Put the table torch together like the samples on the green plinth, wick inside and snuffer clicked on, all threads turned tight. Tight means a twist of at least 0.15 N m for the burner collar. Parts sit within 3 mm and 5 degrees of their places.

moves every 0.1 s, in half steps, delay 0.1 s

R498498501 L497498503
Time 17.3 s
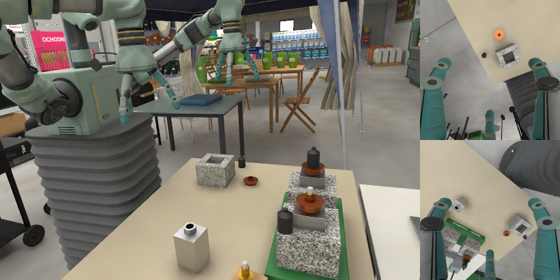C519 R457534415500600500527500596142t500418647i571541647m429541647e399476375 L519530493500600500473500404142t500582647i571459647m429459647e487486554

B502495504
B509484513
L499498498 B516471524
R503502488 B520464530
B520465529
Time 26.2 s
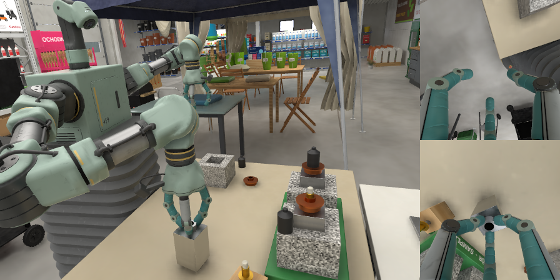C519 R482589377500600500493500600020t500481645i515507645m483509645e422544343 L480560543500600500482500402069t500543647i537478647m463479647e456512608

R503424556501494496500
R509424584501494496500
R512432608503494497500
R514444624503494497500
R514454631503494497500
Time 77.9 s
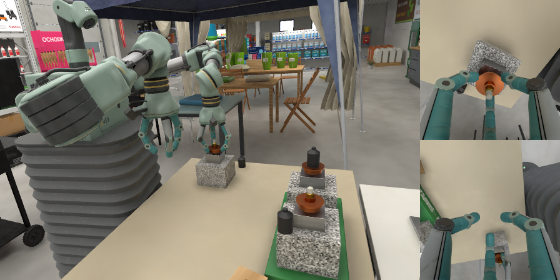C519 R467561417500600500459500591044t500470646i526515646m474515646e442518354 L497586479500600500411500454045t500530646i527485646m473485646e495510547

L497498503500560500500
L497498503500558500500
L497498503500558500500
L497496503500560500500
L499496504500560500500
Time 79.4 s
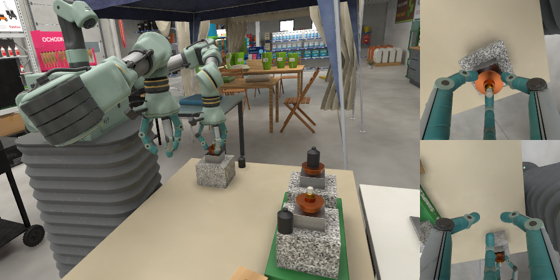C519 R467561417500600500459500591044t500470646i526515646m474515646e442519354 L497586479500600500404500527045t500531646i529484646m476485645e494507546

Lt500496499i495504499m504502499
Lt500501500i501500500m499500500
Lt500502500i502499500m498499500
L498494501t500503500i503499500m498498500
L498480501t500504500i503498500m497497500
L498462501t500508500i505496500m492496501
L498436501500498500500t500506500i503497500
L498418501500494500500t500495500i495502500m502502501
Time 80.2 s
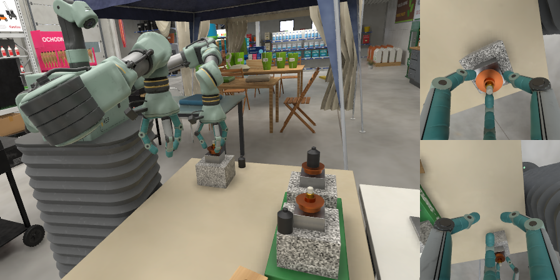C519 R467561417500600500459500591044t500470646i526515646m474515646e442518354 L497582479500600500404500527060t500539647i534481647m469481646e493503547

L501412504500492500500t500495500i495502500m503503500
L507418512500490500500t500495500m504503500
L519440523500492500500t500499500m501501500
L533466534500492500500t500495498i494504498m506503498
L546506548500492500500t500498500i497502500m501501500
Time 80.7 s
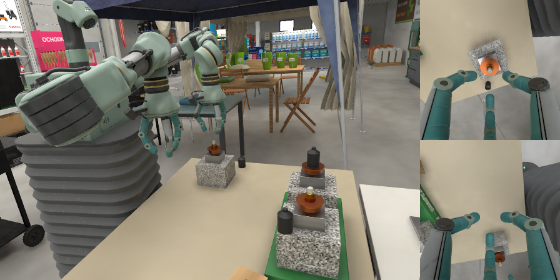C519 R466561417500600500459500591044t500470646i526515646m474515646e442518354 L499567481500600500402500522051t500534646i530483647m472484646e489495550

L556538558500490500500t500495499i494503499m506503499
L561568564500490500500t500500501i500500501m498499501
L563582564500492498500t500501501i501499501m498499501
L561592564500492498500
L558592559500492498500
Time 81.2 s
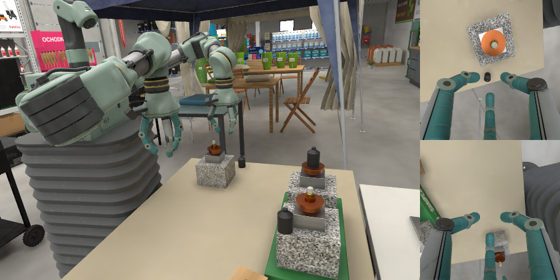C519 R467561417500600500459500591044t500470646i526515646m474515646e442519354 L512577493500600500401500515045t500531647i526485647m473485646e491504559

L549586553500490498500
L539574542500490498500
L528558531
L516544520500494500500
L508530510
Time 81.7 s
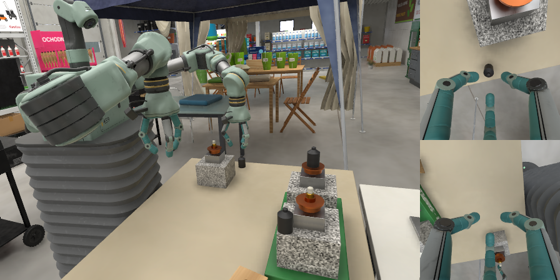C519 R467561417500600500459500591044t500470646i526515646m474515646e442518354 L522594502500600500400500509047t500531647i527484647m473484647e492514563

L501518504
L498510501
hold
hold
hold
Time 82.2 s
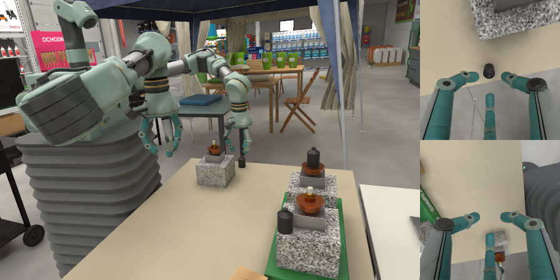C519 R467561417500600500459500591044t500470646i526515646m474515646e442518354 L522598503500600500400500508047t500531647i527484647m473484647e492516563

hold
L498504500
L498514500
L499528498
L498540500
L496546499
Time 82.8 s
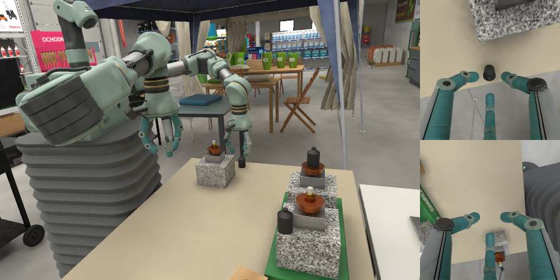C519 R467561417500600500459500591044t500470646i526515646m474515646e442518354 L523602503500600500400500508047t500531647i527484647m473484647e493519562

L496544499
L496538501t500497499i497502499m503501499
L498528501t500493498i492505497m508505497
L498518501t500492500i494504500m506504500
Lt500490501i491505501m509505501
